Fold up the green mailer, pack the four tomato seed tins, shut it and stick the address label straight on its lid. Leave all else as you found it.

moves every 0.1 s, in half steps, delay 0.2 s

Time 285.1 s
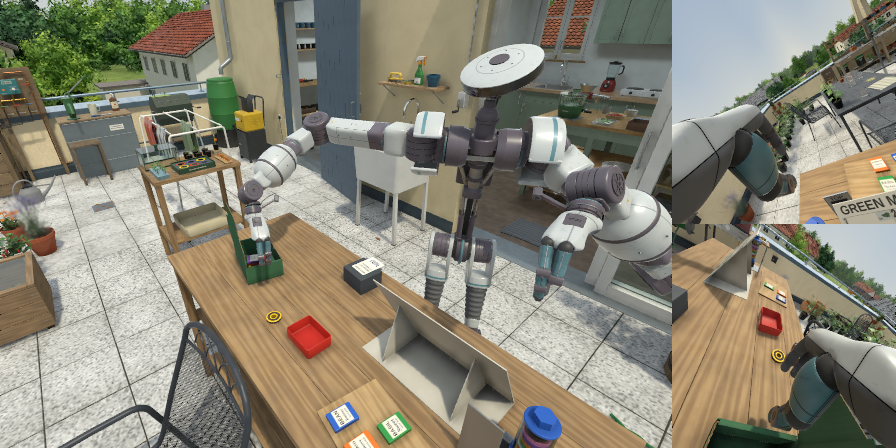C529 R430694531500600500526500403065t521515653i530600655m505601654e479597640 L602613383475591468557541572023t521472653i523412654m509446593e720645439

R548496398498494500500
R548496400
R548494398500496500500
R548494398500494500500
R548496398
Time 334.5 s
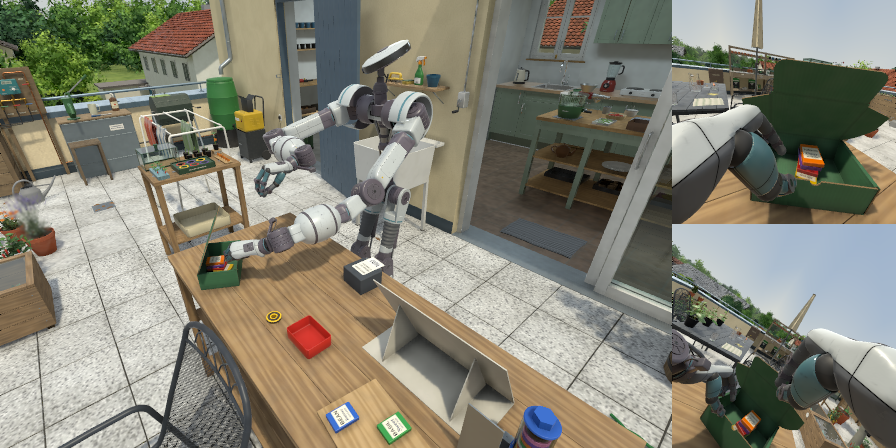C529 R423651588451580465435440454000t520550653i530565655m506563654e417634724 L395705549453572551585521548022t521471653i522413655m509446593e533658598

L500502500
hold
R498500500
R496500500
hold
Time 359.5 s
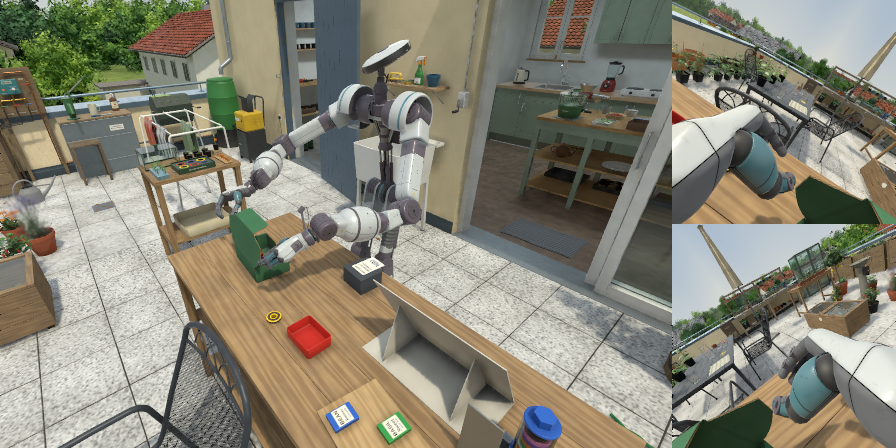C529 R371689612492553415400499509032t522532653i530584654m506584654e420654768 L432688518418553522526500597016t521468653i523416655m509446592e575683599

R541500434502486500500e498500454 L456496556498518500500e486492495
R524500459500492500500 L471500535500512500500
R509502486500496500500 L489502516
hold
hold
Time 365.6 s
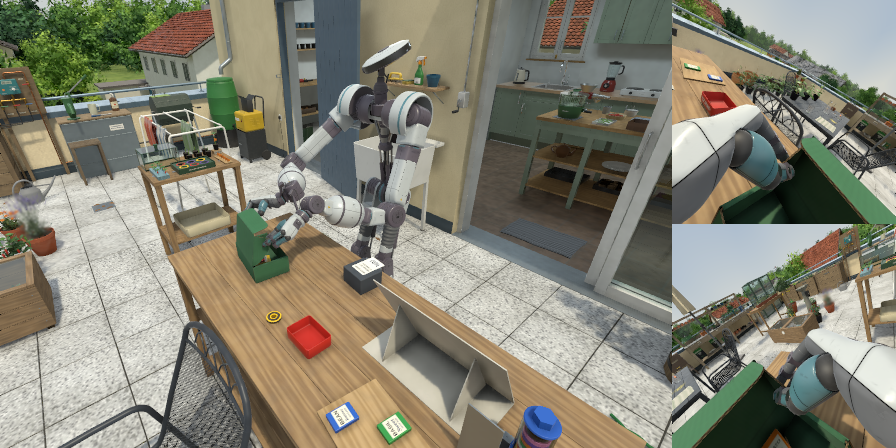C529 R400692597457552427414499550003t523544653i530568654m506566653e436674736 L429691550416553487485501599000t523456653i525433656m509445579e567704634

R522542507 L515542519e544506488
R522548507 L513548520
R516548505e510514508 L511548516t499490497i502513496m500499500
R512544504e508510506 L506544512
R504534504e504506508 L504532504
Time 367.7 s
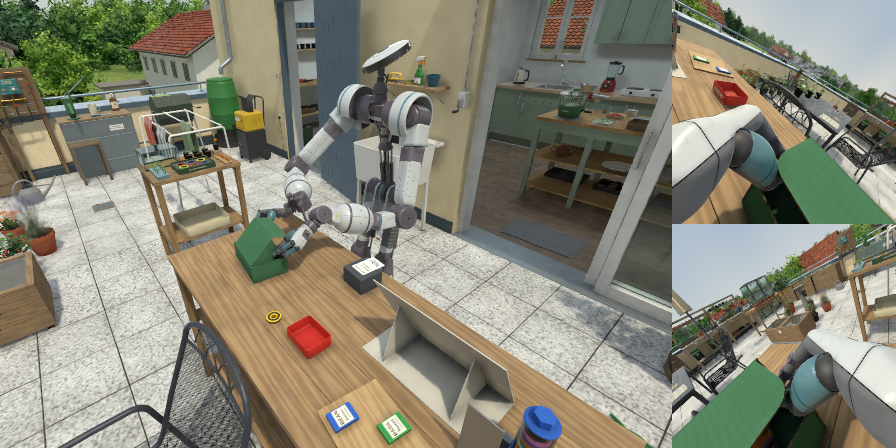C529 R406706603455551427414499551004t522543653i530567655m506566654e440679740 L436704553416552487485501599000t521456653i525435655m509444579e579707634

R500510498504496496500t500499500i500501500m500500499
R500512498
Rt500499500m500501500
Rt500499500i500501500m500502501
Rt500496500i500504500m500505501
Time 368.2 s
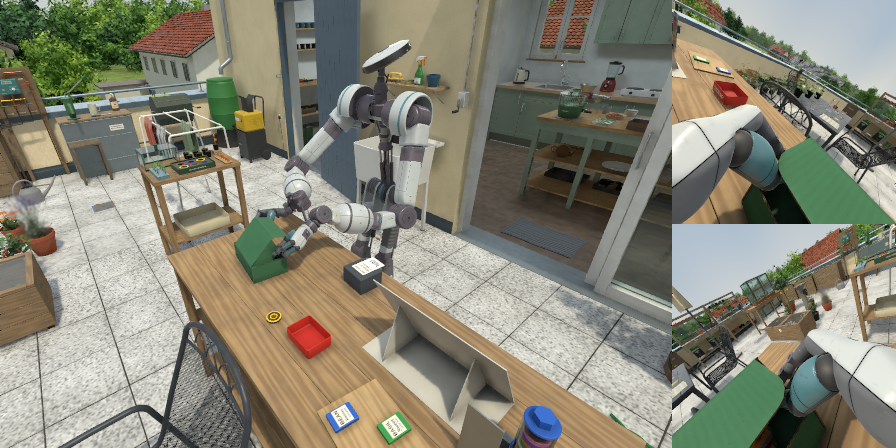C529 R406707603457553427414499550006t522541653i530569655m506567653e440679741 L437704553416552487485501599000t521456653i525435655m509444579e579707634

Rt499491500i500511499m499513501
Rt499490500i499516498m499515501
Rt500489500i499515499m499518502
Rt500490500i500511501m499523503
R496508502500500500500t500489500i500509501m499527503
Rt500489500i500509500m500516501
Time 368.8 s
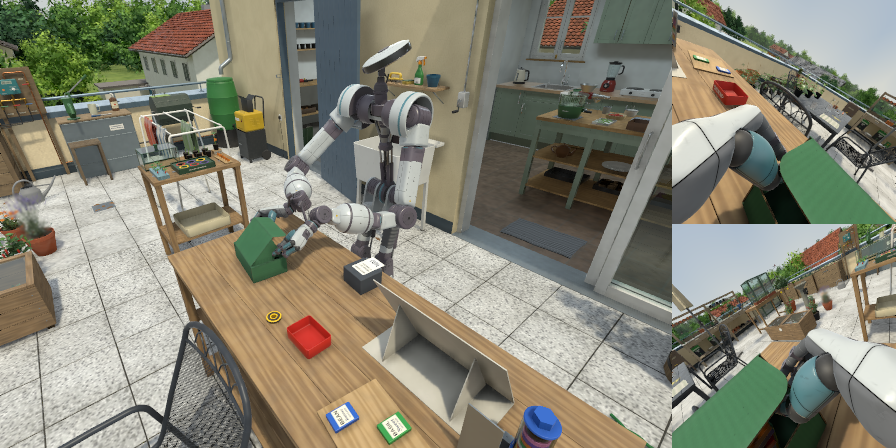C529 R407707602458553427413500550035t521528653i529587654m506580652e440679741 L436704553416552487485501599000t521456653i525435655m509444579e579707634

Rt500489500i500510500
Rt500489500i500510500m500504501
R500500500t500490500i500509500m500505500
Rt500495500m500504500
Rt500499500
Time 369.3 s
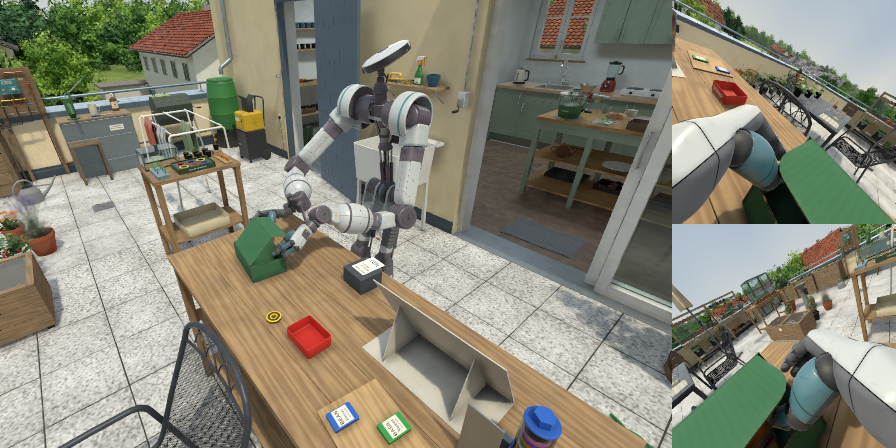C529 R407708602457553426413500550068t521513653i530600655m506602654e440679741 L436704554416552487485501599000t521456653i525435655m509444579e579707634

Rt500501500
R500500500
R500498500t500501500
hold
R504496506
R513494516
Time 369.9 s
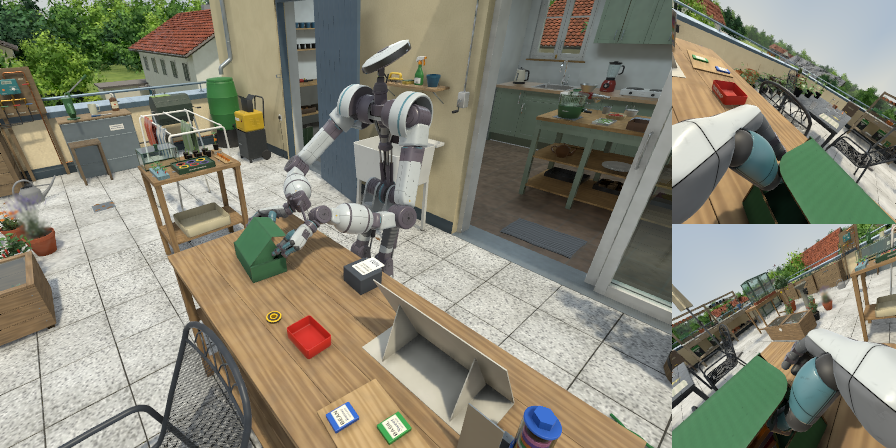C529 R407707602458553426413500550077t521509653i530606654m506606654e440679741 L436704554416552487485501599000t521456653i525435655m509444579e579707634

R521490527
R529488537e495500530
R528478543504496500500e486492541
R516460547514486497500e468472553
R508448550524476493500e454454560
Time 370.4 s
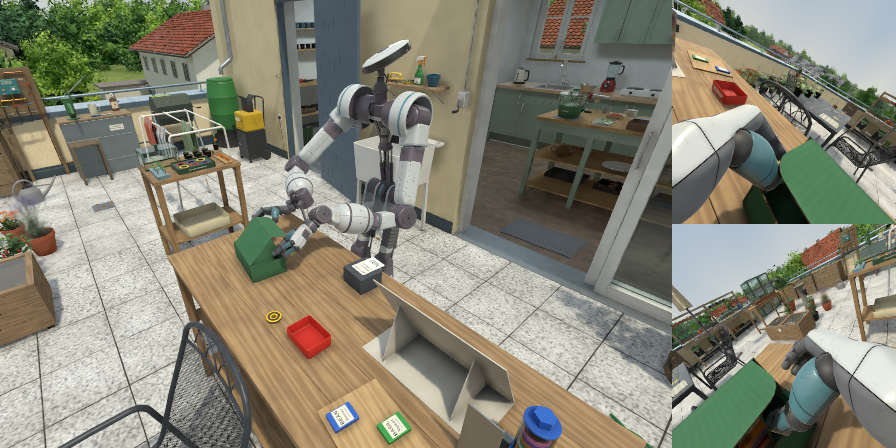C529 R411704609458553426413500550076t521509653i530606654m506606654e439679747 L436704554416552487485501599000t521456653i525435655m509444579e579707634

R502440546528472493500e448440560
R501446536528470493500e452440548
R497450516528470493500e455440528
R494460498530470491500e460444508
R489462482528472491500e464446489
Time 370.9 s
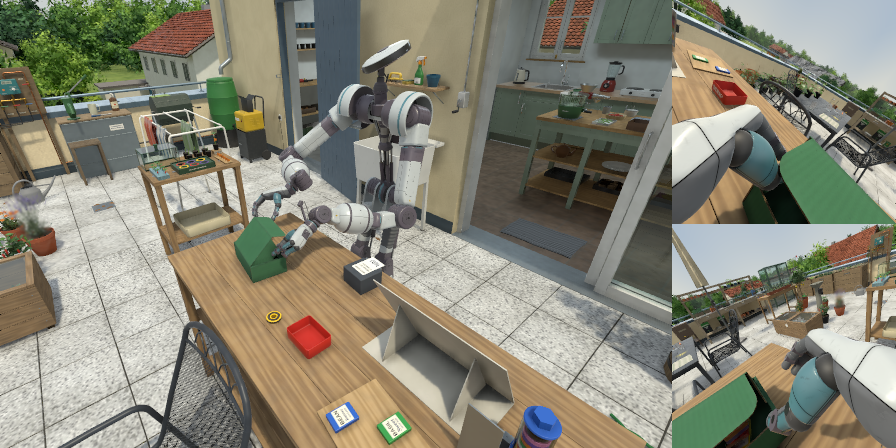C529 R414692620476569432405495529076t521509653i530606654m506606654e427666760 L436704554416552487485501599000t521456653i525435655m509444579e579707634

R489466472528472493500e467446477
R489468470528472493500
R487466470528472493500
R489468470528472491500
R489470470528472493500
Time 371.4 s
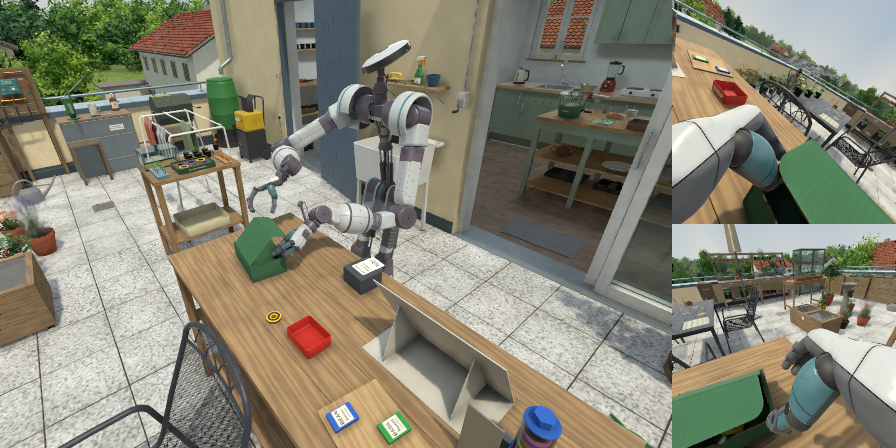C529 R412683615496585448400497503076t521509653i530606654m506606654e419652754 L436704554416552487485501599000t521456653i525435655m509444579e579707634

R489468470526472493500
R491472468526472493500
R493476464528472493500
R496486458528472493500e492454436
R502494452526472493500
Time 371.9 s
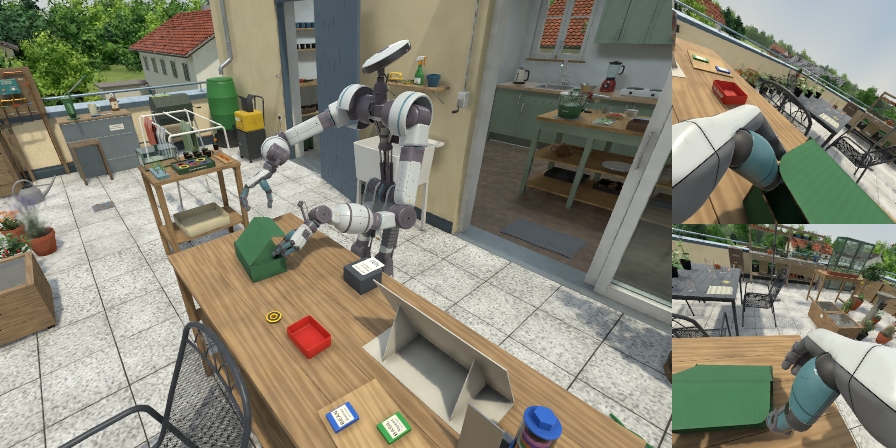C529 R410677609511594469402505481076t521509653i530606654m506606654e416643745 L436704554416552487485501599000t521456653i525435655m509444579e579707634

R506500448526472493500
R508506446528472493500
R510510444526472495500
R510526446524474495500
R508538456520480495500
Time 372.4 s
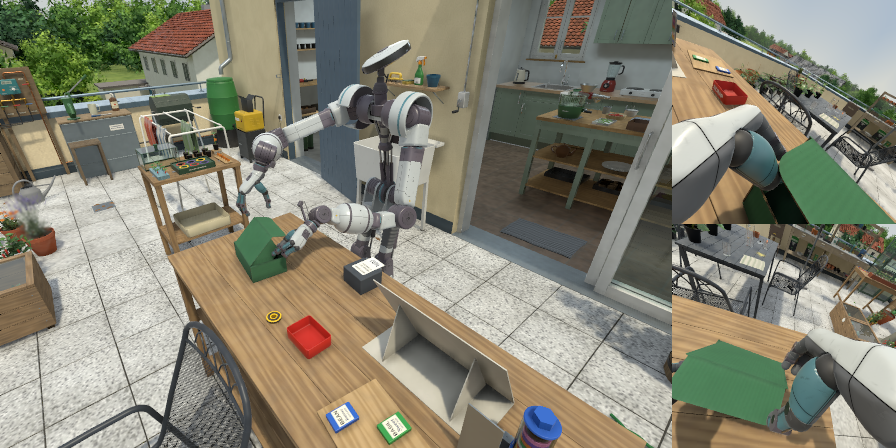C529 R412676597522598501412520457076t521509653i530606654m506606654e417632721 L436704554416552487485501599000t521456653i525435655m509444579e579707634

R503540476512490498500
R500532494
R498524502
R498516502
hold
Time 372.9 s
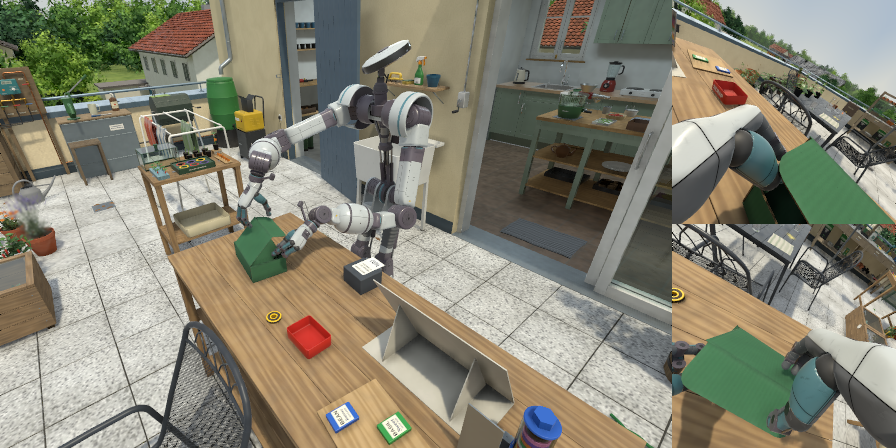C529 R413684590524596516418528450076t521509653i530606654m506606654e421633711 L436705554416552487485500599000t521456653i525435655m509444579e579707634

R500504500
hold
hold
hold
hold
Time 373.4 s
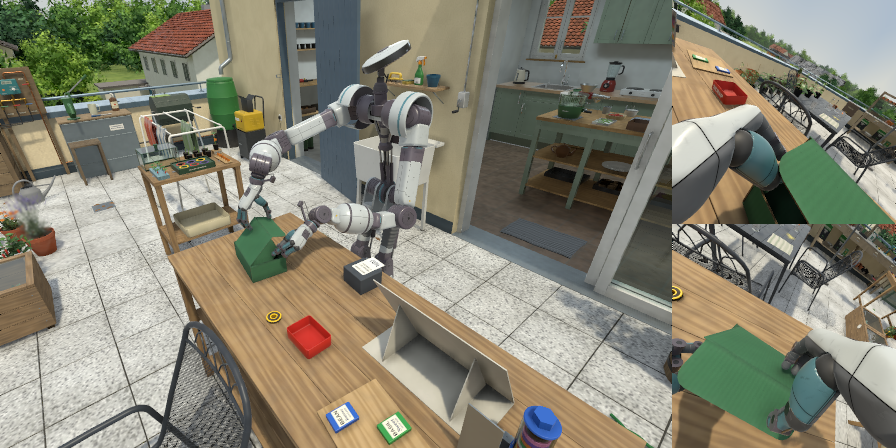C529 R413686590523596515418528450076t521509653i530606654m506606654e422633711 L436704554416552487485501599000t521456653i525435655m509444579e579707634

R500498498
R500496498 Lt501488496i502509497
hold
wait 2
R504510504494500508500t500502500i500497500m500497500e495502516
R506520508491500514500t500506500i500493500m500494500
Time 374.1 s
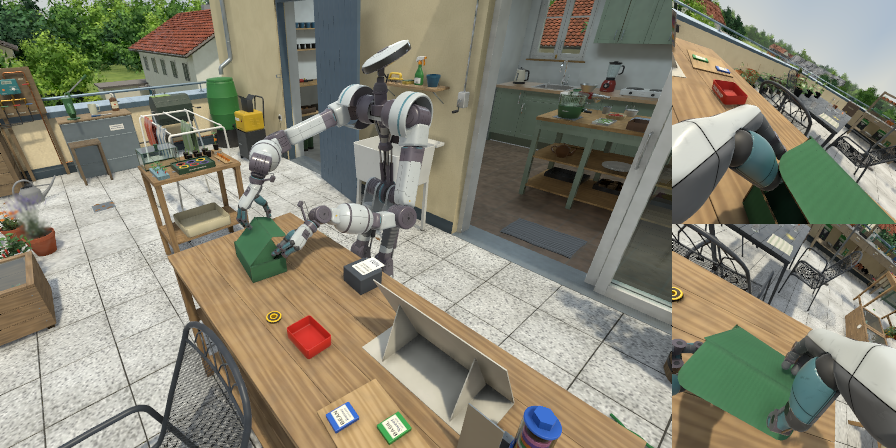C529 R413686590523596515418528450076t521509653i530606654m506606654e422633711 L436705554416552487485501599000t522456653i526435655m509444579e579707634

R509526514489502516500t500509500i500490500m500491500
R508524512491502516500t500511500i500490500m500490500
R506518506491502516500t500510500i500490500m500498500
R502516504492502512500t500510500i500502500m500501500
R498518502494500512500t501511500
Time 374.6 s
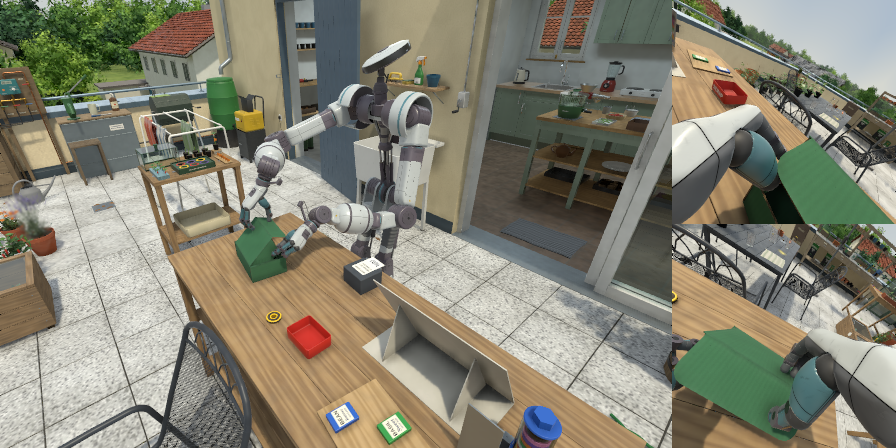C529 R414689591511599507415513449062t521516653i530596655m505599655e420636718 L436705554416552487485501599000t521456653i526435655m509444579e579707634

R496520498493500514500t501511500
R494522498491500516500t502512500
R492524498491500516500
R492522498491500518500t503500500i500499500
R492520498491500518500t503505499i500496500m500497500
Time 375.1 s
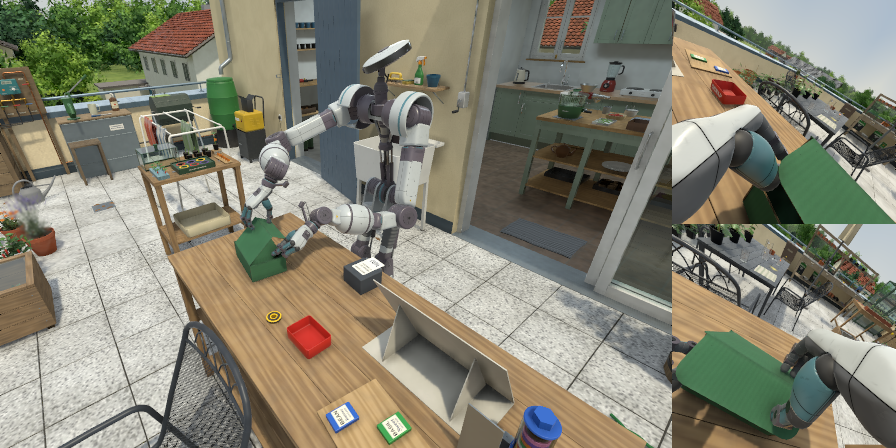C529 R414690591501600501414502449059t519520654i530599655m506600654e420638720 L436705554415551487486502599000t522456653i526435655m509444579e580707635

R494522498491500516500t503505499i500496500e500510510
R492524498491502516500e500510510
R490526496491502518500
R492526496489500518500
R490528496489500520500
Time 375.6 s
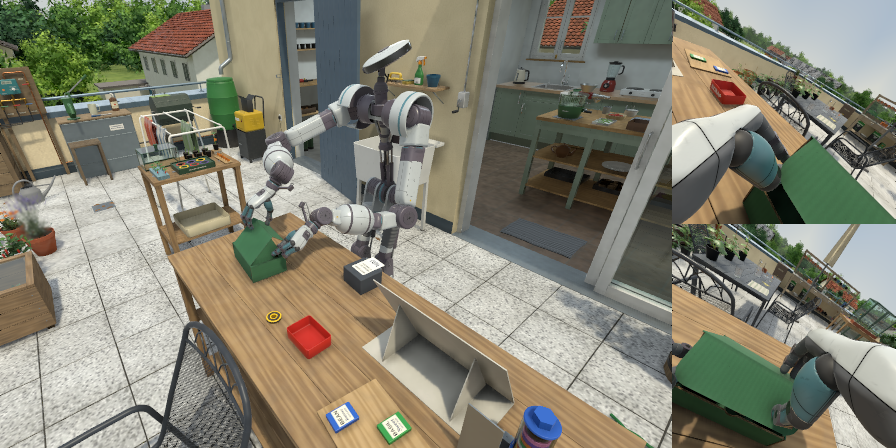C529 R413691591488599493415486449055t518521652i530595655m506597654e419639723 L436705554414550487486502599000t522457653i526435655m509444579e580707635

R490526496489502520500
R492524496491502518500
R492522496493502514500
R494520496494500510500
Rt504505500i500497499m500498499
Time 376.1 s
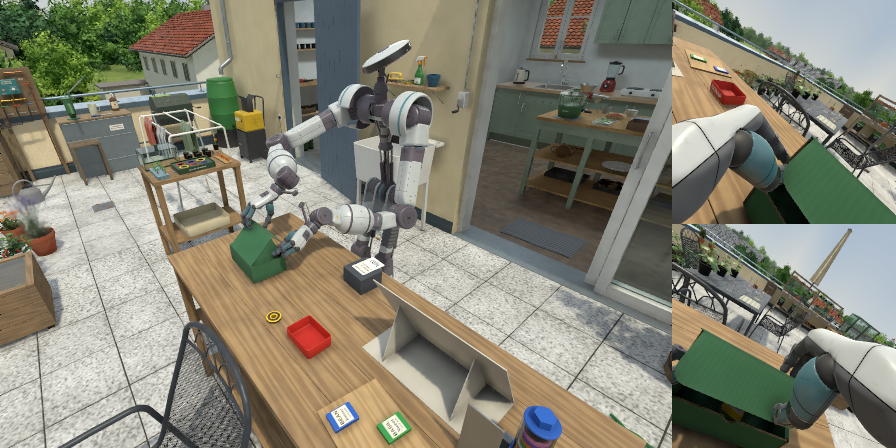C529 R412692590476596486418472450055t518522652i530596655m506598655e420642725 L436705554414550487486502599000t521458653i526435655m509444579e580707635

hold
R494520498i500497500
hold
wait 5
R494510498t504504501 L500504500t501493498i500505498
R492502498500502502500t504499501i500501500m501500500 L502508500506500494500t500499500i500501500
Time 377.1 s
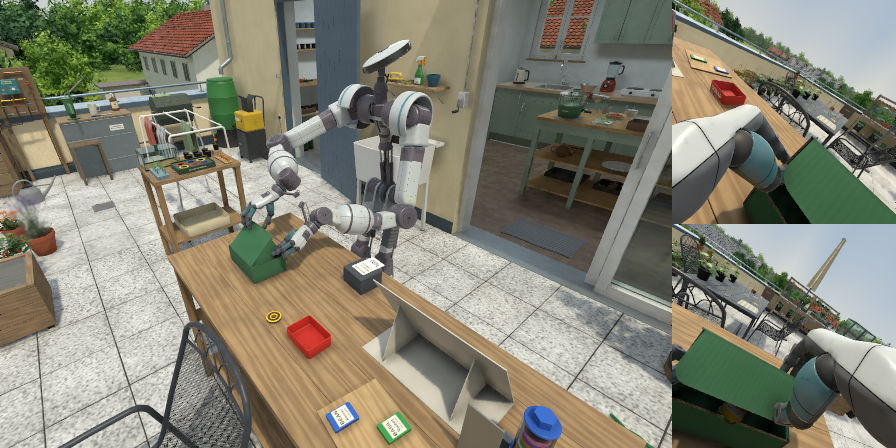C529 R411692590473595484419469450054t517523652i530596655m506598654e420642725 L436705554415550487486502599000t521458653i526435655m509444579e579707635

R490498494506498494500t504494501i500504500m500502500e496486494 L500508500t500501500i500499500
R488494492511494484500t504492501i500505500m500503501e492476492 L500504500
R488494492515492477500t502493500e494474490 L504504502i500499500
R490496494515492473500e496476488 L512508504t499499499i500499500
R492498494515492475500t500499500 L524504503t499503499i500494500m500500501
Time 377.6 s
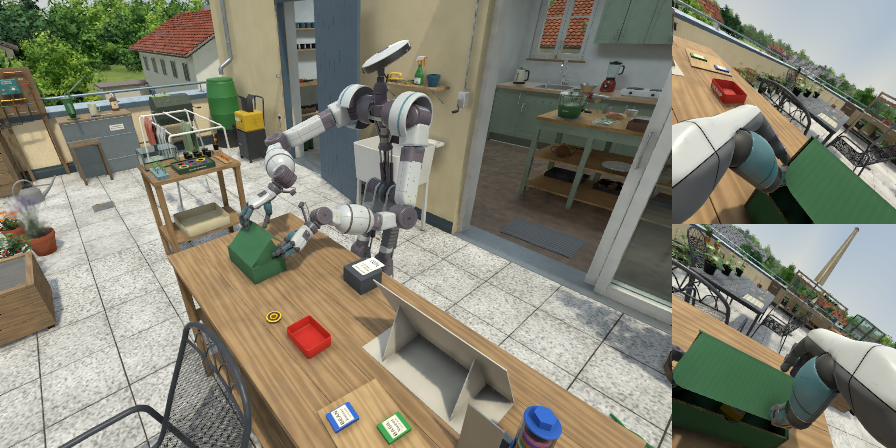C529 R410691589481598489418478447064t521516653i530600655m506601655e419640724 L436706554415552488486500599002t522462654i526434655m509444579e580707634

R492500494515492477500 L534504501t499506499i499488500m500501506
R496502494511492482500 L546504492t499510499i498484499m500502509
R496502496506494488500 L555498482t499510499m500502509e551498486
Rt500501500 L567488469t500505500i498494500m500500507e563492474
R500504500502500498500m500500499 L579480461t501499500m500499505e571488467
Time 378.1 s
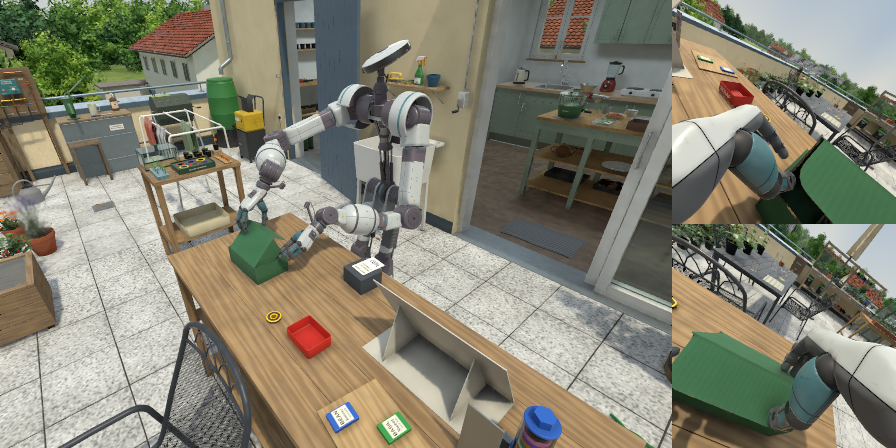C529 R409691588501600501421501439067t521514653i530601655m506602655e419635720 L446705553416553488486500599019t521471653i524418654m509446588e589708634

L582464455t501496500i499500500e573482461
L576454457t501496500e566478459
Rt500501500 L557454468t500497501e551478464
Rt500502500m500499500 L537466481t500497500
L518480489t500498500
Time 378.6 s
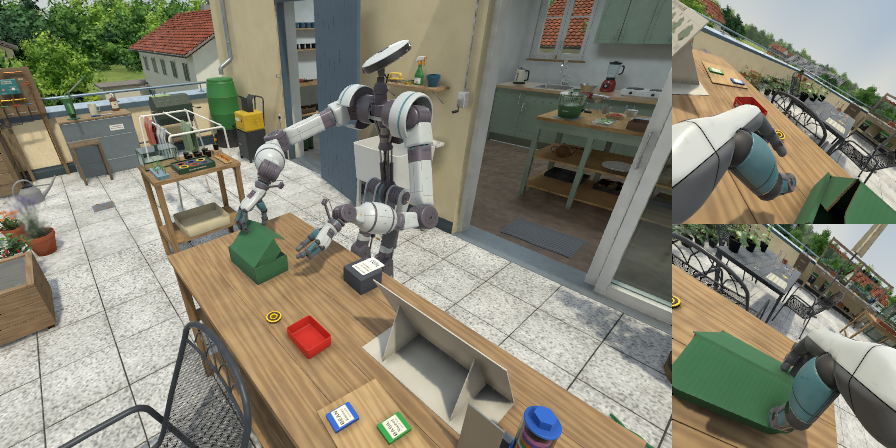C529 R409691588502600502421502439067t521514653i530601655m506602654e419635720 L465696543416553488486500599018t521469653i523416655m509445593e606703625

hold
Rm500498501
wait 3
L500500502
Rm500498500 L500498502
hold
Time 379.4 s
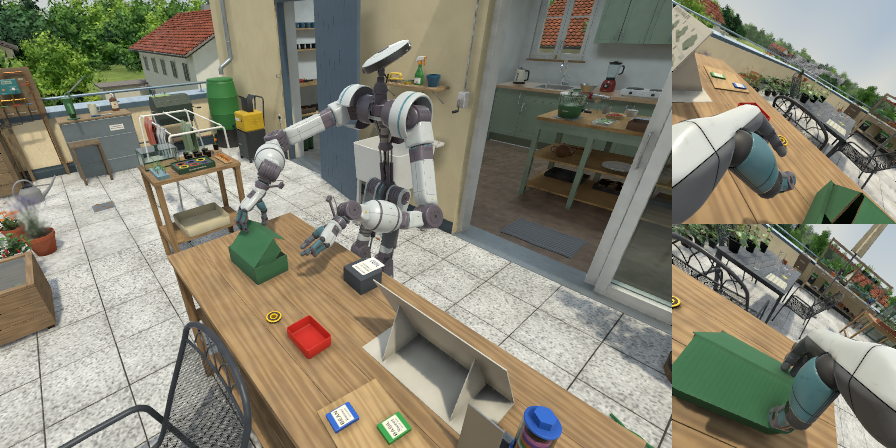C529 R409691588501600502421502439066t521515653i530601655m506602655e419635720 L468693542416553488486500599016t522467653i523416655m509445593e608702623

hold
Rt501501499
hold
R498504498498496500500i500497500m500499500
R498506494498488502500t500499501i500495500
R496508494496488506500i500495500
R496508496492494510500t499501501i500500499
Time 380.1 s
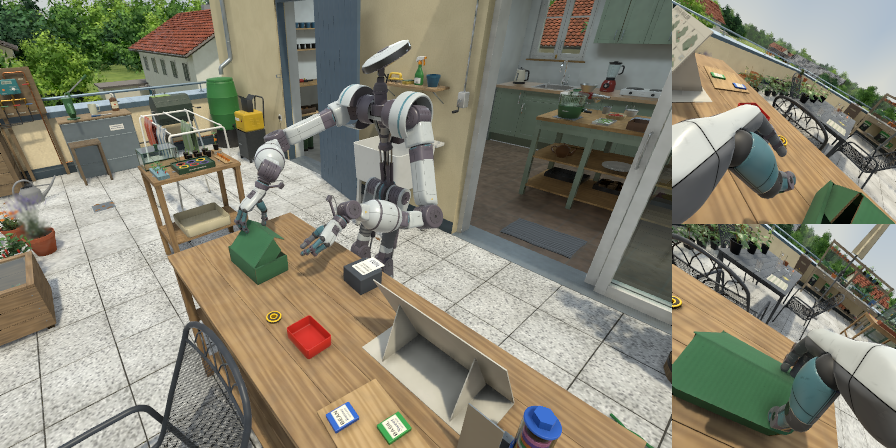C529 R408691588501600501422501437065t522515653i530599655m506601655e419635720 L468693542416553488486500599016t522467653i523416655m509445593e608702623

R498510498490498510500t500508499i500498499m500497499
R498508498488500512500t500508499i500498500
R498506498488500512500
R498506498490500510500t500505500i500496500m500498500
R498506498492500508500m500498500
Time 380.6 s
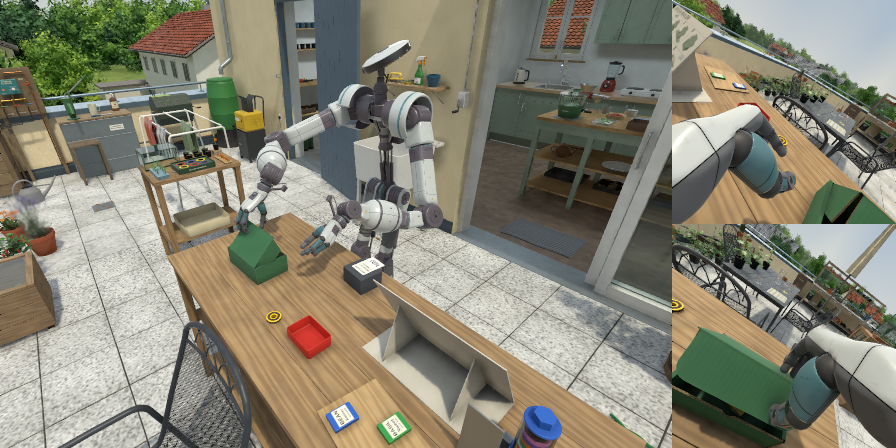C529 R407693586491599493426488434057t522519653i530596654m506598654e418638724 L468693542416553488486500599016t522467653i523416655m509445593e608702623

Rt500505500i500497500m500498500
Ri500496500m500498500
Rt500504500m500498500
Rt501505500i500496500m500498500
R500500500502498498500t500502500i500498500m500499500
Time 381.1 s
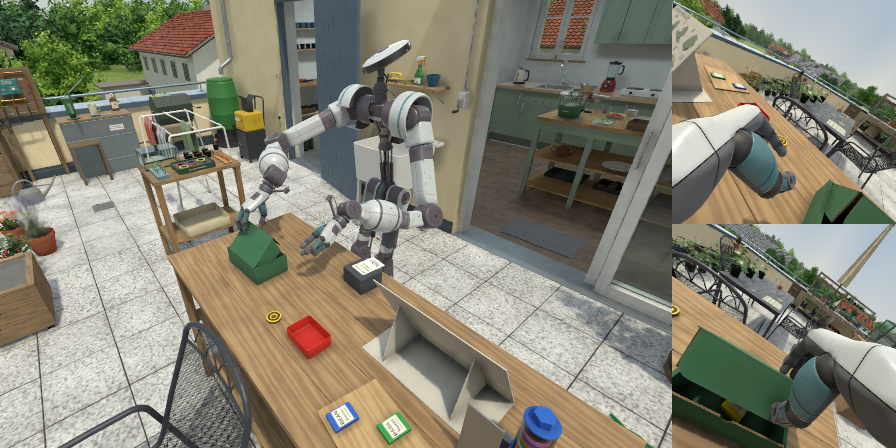C529 R407693586487599489426483435052t521521653i530593654m506595654e418639725 L468693542416553488486500599016t522467653i523416655m509445593e608702623

R500498500506496494500t500499500i500501500m500501500e496484496
R498496500510496490500m500502500
R498496498510498488500t500499500i500501500m500502500
R496498494512500488500t500499500i500501500m500502500
R492500492513500485500t500499500i500501500m500502500
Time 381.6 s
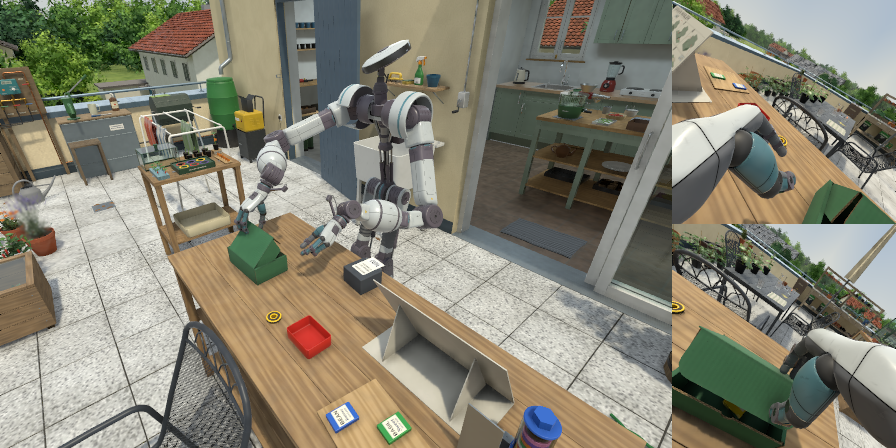C529 R407693586493600494427491433055t522520653i530595655m506596654e418636723 L468693542416553488486500599016t522467653i523416655m509445593e608702623

R492502490513500485500t500496500i500505500m500505500
R492506492513500483500t500491500i500511500m500508500
R494506492513500485500t500489499i500514499m500509500
R494504494513500485500t500490499i500509499m500505500
R496504496510500490500t500493499i500502500
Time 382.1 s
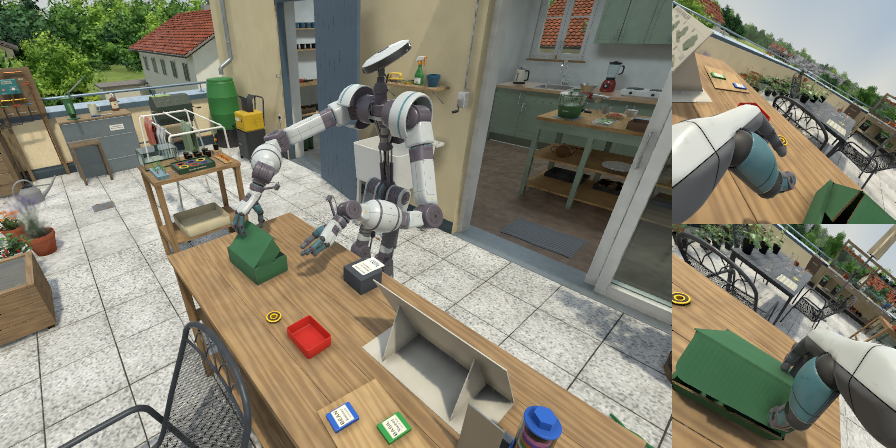C529 R406693585507600506427509433075t521510653i530606654m506605654e420633716 L467693542416553488486500599016t522467653i523416655m509445593e608702623

Rt500497500
Ri500498501
Rt500502501
Rt500507501i500496500m500498500
Rt500509501i500496500
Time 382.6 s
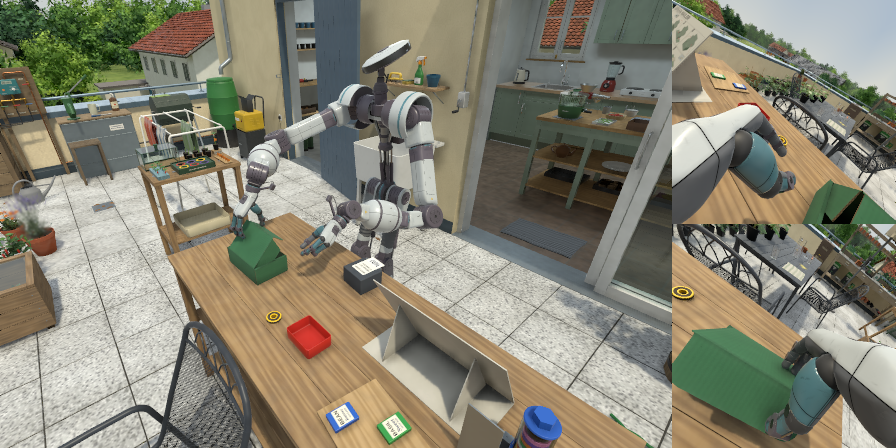C529 R405694584511599511427516433083t521504653i530608655m506607654e421632713 L468693542416553488486500599016t522467653i523416655m509445593e608702623

hold
Rt500506500i500497500m500497500
R500504500i500497500
Rt500504500
Rt500503500
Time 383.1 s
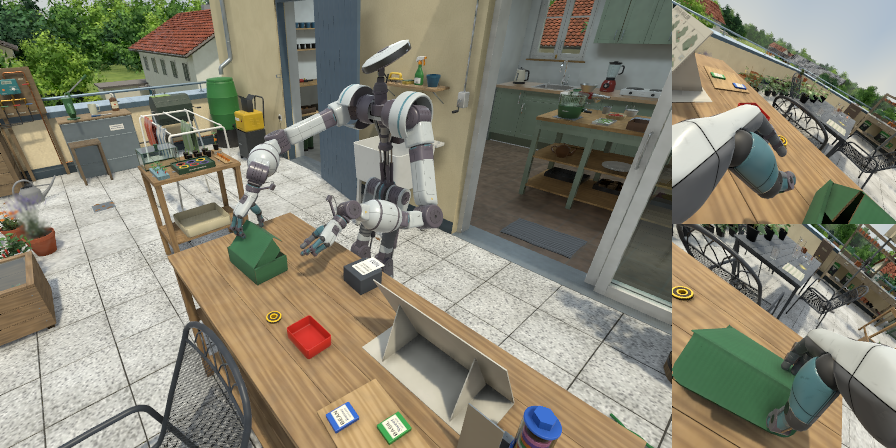C529 R405694584511599510427515433075t521510653i530605655m506606654e421632713 L468693542416553488486500599016t522467653i523416655m509445593e608702623

Rt500502500i500499500
Rt500503500i500498500m500497500
R498504502498500502500t500504500i500497500m500496500
R496508502496500504500t500505500m500497500
R496510502492500508500t500505500i500497500m500497500
R498510502490500510500t500505500e493506520
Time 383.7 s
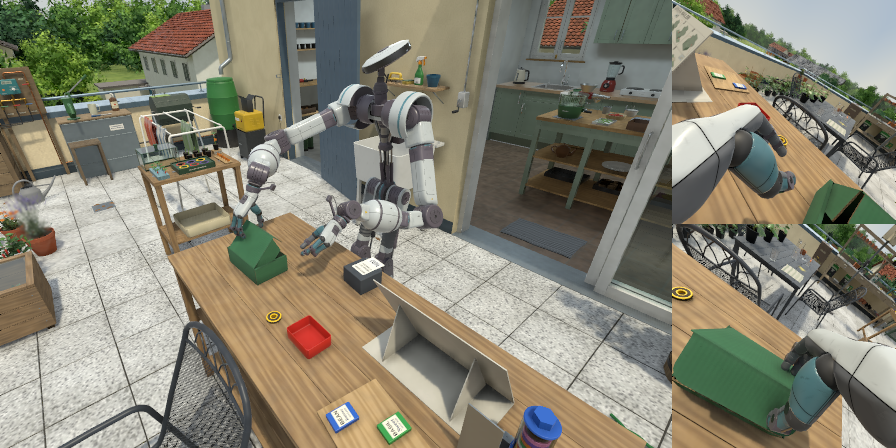C529 R405694584510599509427513433073t522510653i530603655m506605654e421633713 L468693542416553488486500599016t522467653i523416655m509445593e608702623

R498510502490500512500t500506500i500497500m500497500
R498508500490500512500i500497500m500497500
R498510500490500510500t499505500i500496500m500497500
R500510500490500510500t499505500i500496500m500497500
R500510500490500508500t499505500m500497500
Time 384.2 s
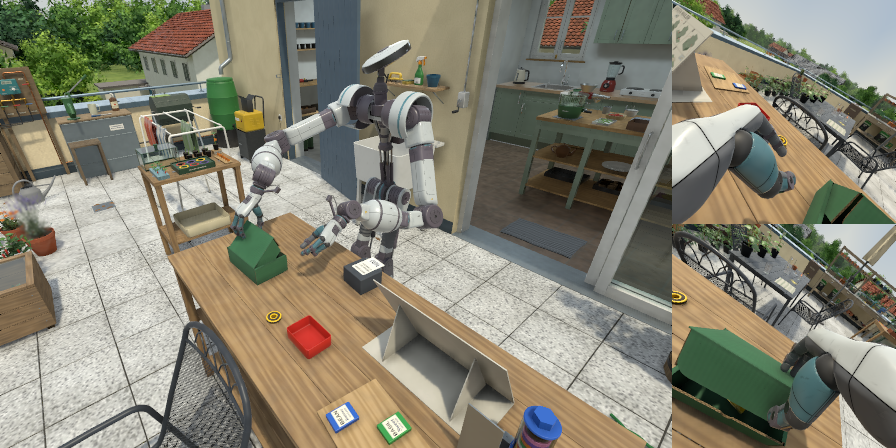C529 R404696584499600500427500432064t522515653i530599655m506600654e419635719 L468693542416553488486500599016t522467653i523416655m509445593e608702623

R500508500490500508500t499505499i500497499m500497500
Rt500506499i500497499m500497500
R500504500i500497500
Rt500505500i500497500m500497500
Ri500497500
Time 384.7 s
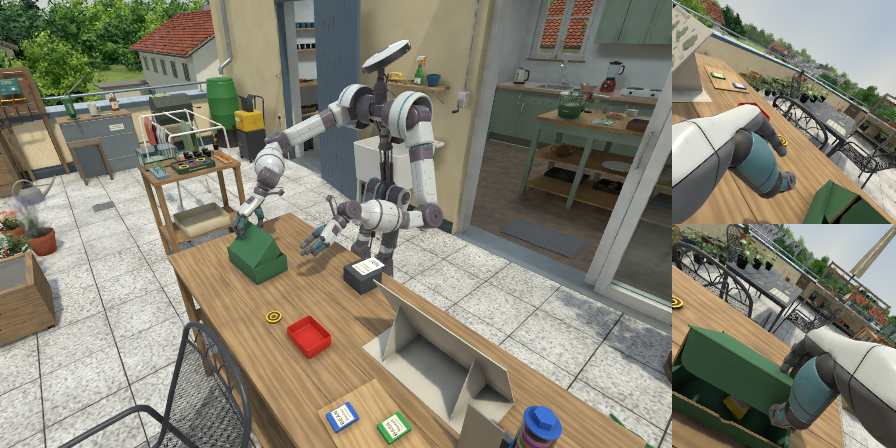C529 R404697584494600494427492432057t522519653i530596654m506597654e419638721 L468693542416553488486500599016t522467653i523416655m509445593e608702623

R500504500500500502500m500497500
R502512504494500508500
R508520508489500514500
R510526512485500517500t500505500i500496500m500497500
R510528512483500517500e503528530
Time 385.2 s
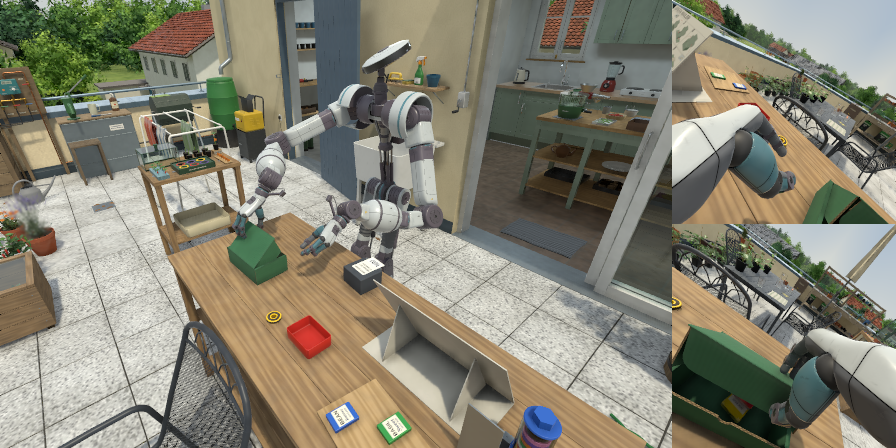C529 R405698584490599492427487433054t522520653i530594654m506595654e419638722 L468693542416553488486500599016t522467653i523416655m509445593e608702623

R508530512483500517500
R508530510485500519500
R508532508485500517500m500497499
R506530508485500517500
R504522506490500510500i500498500
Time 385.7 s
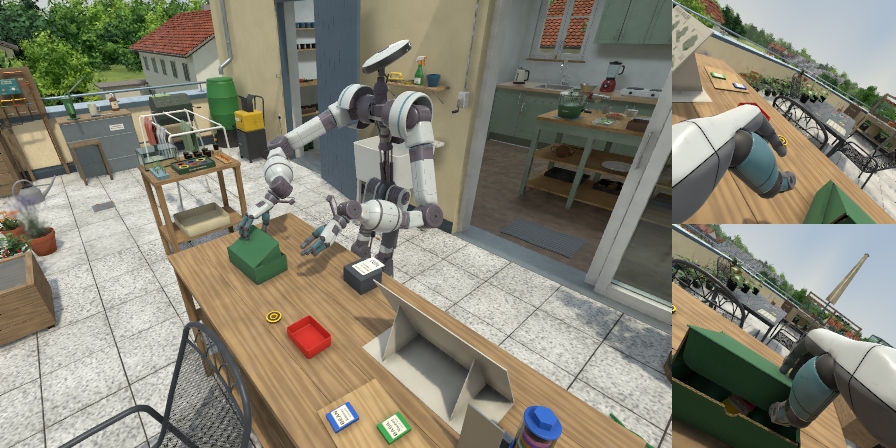C529 R407703587474594477431465436053t522521653i530593654m506595655e420646730 L468693542416553488486500599016t522467653i523416655m509445593e608702623

hold
Rt499503500
Ri500499500
R498504500502500496500t500502500m500498500
R500500502512500488500t500501500m500499500
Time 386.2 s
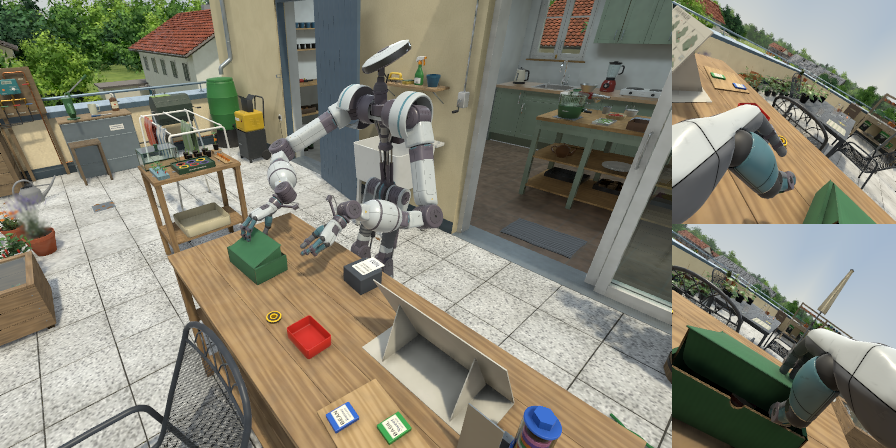C529 R407706587468590471434457439053t522520654i530593655m506595654e422651733 L468693542416553488486500599016t522467653i523416655m509445593e608702623

R502494504521500477500t500500499i500501500m500501500e485462483
R502490504525500473500t500500499
R502490502523500473500t500501500m500499500
R504492502521500475500t500501500i500499500m500499500
R504492504517500479500t501500501i500501500m500499500
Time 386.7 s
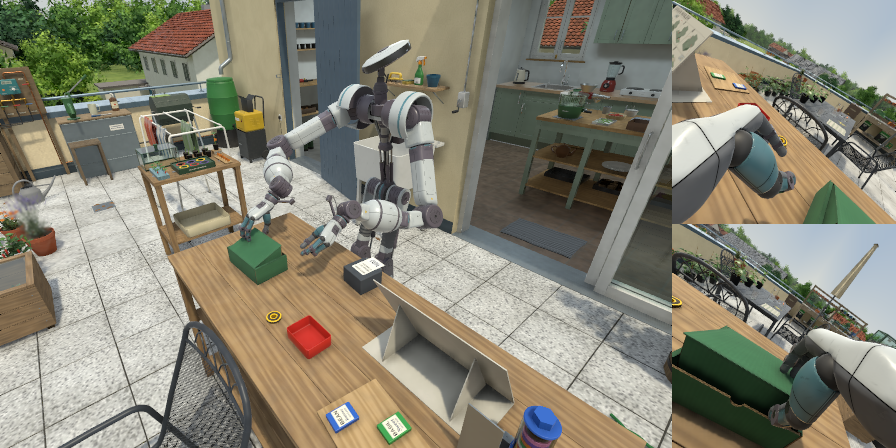C529 R408705588482597484429476434061t521517653i530596655m506600655e420646730 L467693542416553488486500599016t522467653i523416655m509445593e608702623

R506498504513500485500t500496500i500507500m500503500
R506504504510500490500t500492500i500512500m500508500
R508510506i500508500m500509500
R506518508t500497500m500507500e498500502
R506524508m500505500
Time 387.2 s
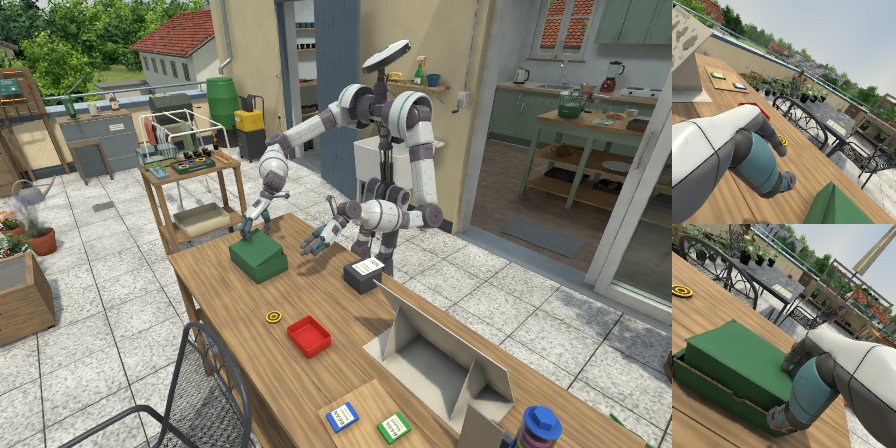C529 R410704590495600496427494432074t522511654i530606655m506605654e419641726 L468693542416553488486500599016t522467653i523416655m509445593e608702623

R504524506
R504522504i499499500
R502520502m499500501
R500518500i499497500
R500514500m499498501
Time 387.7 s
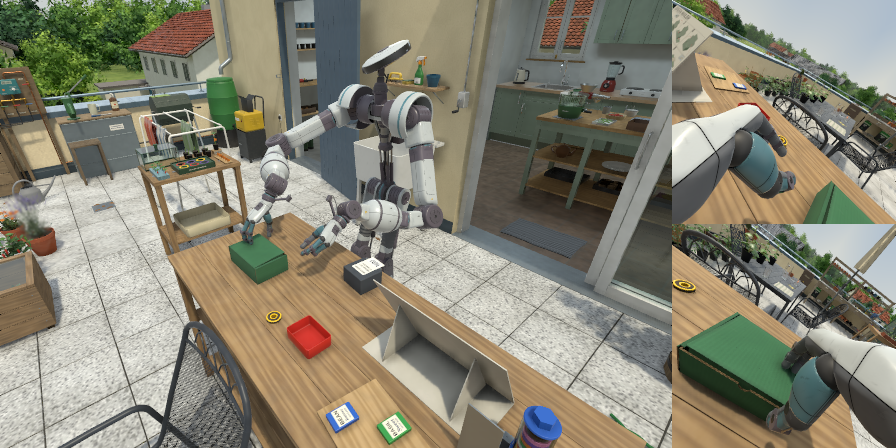C529 R412709592496600496427494432079t521510654i530608655m506611654e419643727 L468693542416553488486500599016t522467653i523416655m509445593e608702623

R500512502i500499500m500498500
R500514502m500497500
R498516502
Ri501501500m500496501
R500516500
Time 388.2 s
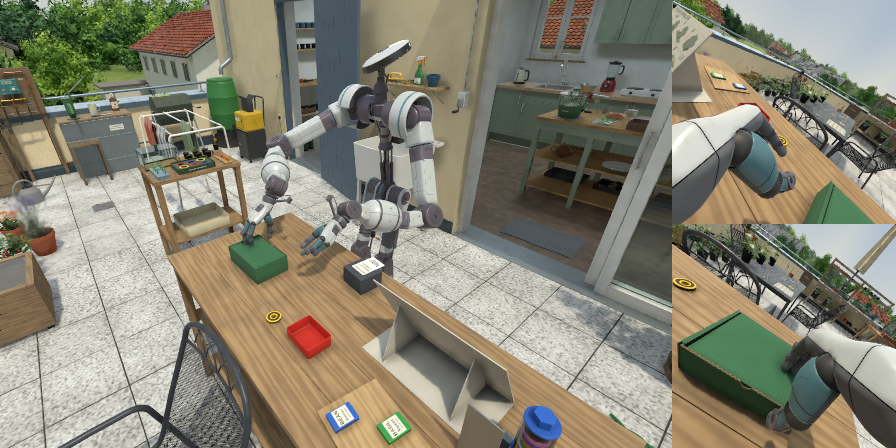C529 R412710592495600495427493432078t521510654i529606655m506611654e420644727 L468693542416553488486500599016t522467653i523416655m509445593e608702623

R500516500m500495501
hold
Rm500494501
R500514502i500499500m500496500 L504498498498500498500
R500504502t500504500i500495500m500494500 L532500499488504494500
R500492502t500507500i500491500m500491500 L564502500478510489500
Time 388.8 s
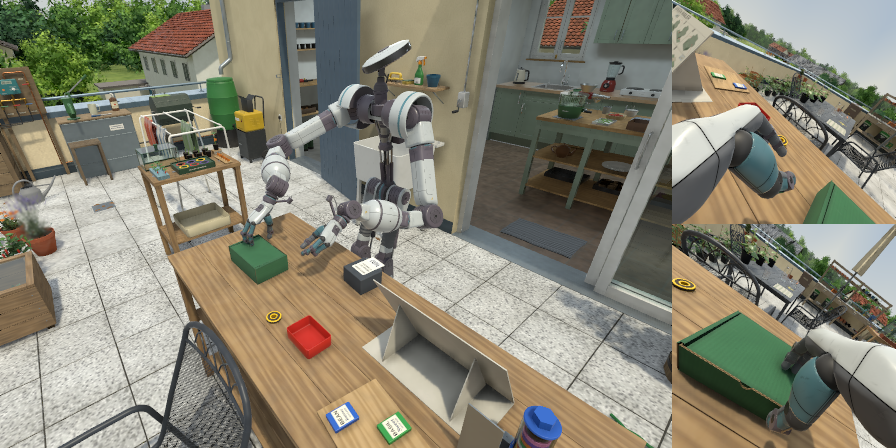C529 R412710591494600495427492432078t521510654i530606655m506610654e420644727 L468693542416553488486500599016t522467653i523416655m509445593e608702623

R500482502t500510500i500488500m500488500 L584502501471514487500e612470488
R502468500t500510500i500488500m500489500 L588498501469514487500e614462488
R502448498t500509500i500490500m500489500 L586502503469514487500e610458494
R500440498502498500500t500509500i500495500m500489500 L584504503471514487500e606456500
R492452490502486500500t500509500i500495500m500490500 L584506503471514487500e602454506
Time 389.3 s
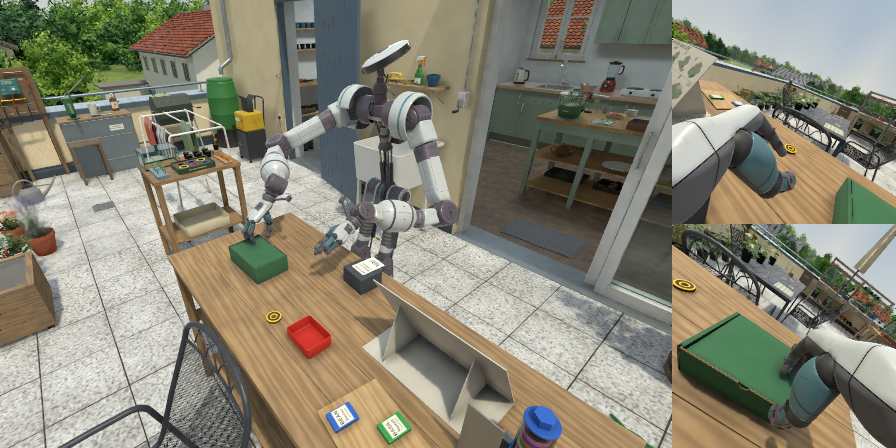C529 R412705592495600496427494432053t522521654i530592655m506596654e418641727 L486693542421559483496523597016t522467653i523416655m509445593e634695621

R485472481502474498500t500503500i500495500m500495500 L584506503471512487500e598454510
R481484475502466498500t500504500m500497500 L584506503469512485500e593452514
R481484473502464498500t500503499 L584506503469514485500
R483480473502464500500t500509498i500495499m500497499 L584504501471514487500
R485484475502466498500t500501500i500499500m500499500 L584508503471514487500
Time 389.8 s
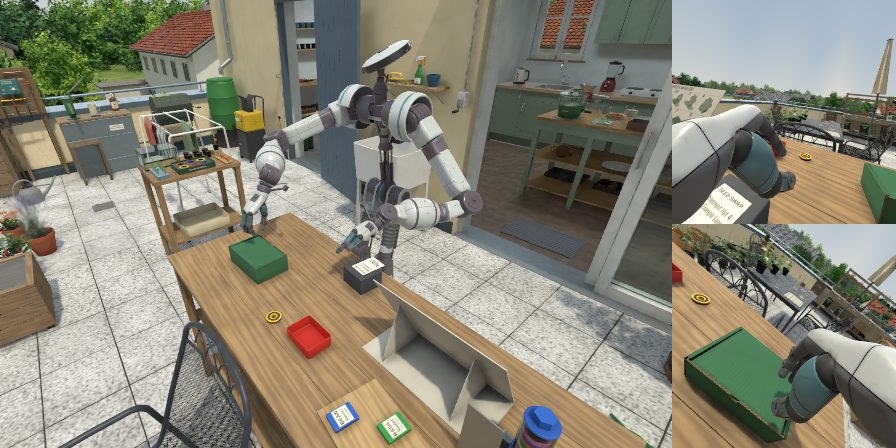C529 R410696588497600497439496421035t522529654i530584655m506585654e417636727 L506694543426563476510545589016t522467653i523416655m509445593e654685623

R485484475502466498500i500501500e495476482 L584508503471514487500
R481478475500466498500e497472480 L584504503469512487500
R481482475502466500500 L584506503469512487500
R481482475502466500500 L584506503471512487500
R483484475502464498500 L584506501471514485500
